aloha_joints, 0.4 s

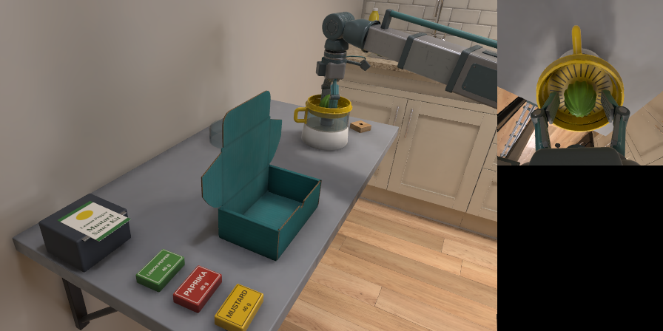R joints 14 98 108 90 0 -98 -50, 682 -157 1006, 0 0 -100, 59 -81 0, 70. Torso joints 650. Base. Camera 333 935 1408, 43 -76 -49, -86 -51 2
[0.242, 1.713, 0.108, 0.090, -0.002, -1.710, -0.873, 0.73, 0.650, 0.000, 0.000, 0.000]

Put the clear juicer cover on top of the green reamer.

[0.228, 1.825, 0.120, 0.102, -0.002, -1.822, -0.850, 0.48, 0.650, 0.000, 0.000, 0.000]
